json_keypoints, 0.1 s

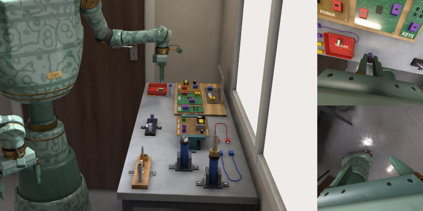R 318 -261 798, 0 0 -100, 0 -100 0, 110. L 146 579 945, 0 0 -100, 67 -74 0, 17. Base. Camera 1349 -665 1501, -65 66 -38, 71 70 0
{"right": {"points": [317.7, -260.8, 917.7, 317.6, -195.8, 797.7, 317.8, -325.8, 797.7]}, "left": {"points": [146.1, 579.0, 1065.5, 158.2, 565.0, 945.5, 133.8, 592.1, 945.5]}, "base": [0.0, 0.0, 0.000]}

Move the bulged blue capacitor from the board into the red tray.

{"right": {"points": [317.9, -260.9, 917.7, 317.9, -196.0, 797.6, 318.0, -326.0, 797.7]}, "left": {"points": [101.3, 608.9, 1065.2, 107.2, 601.8, 945.1, 93.7, 616.6, 945.2]}}
